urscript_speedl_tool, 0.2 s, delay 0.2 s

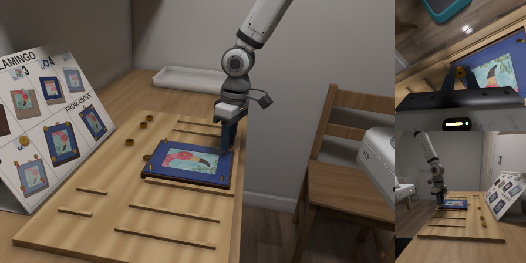R 111 381 722, 0 100 0, -53 0 -85, 23. Camera 444, 3 44 90, 100 -8 0

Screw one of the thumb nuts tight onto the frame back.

speedl(in_tool([0.000, 0.000, 0.000, 0.00, 0.00, 0.00]), a=5)
rq_move(255)
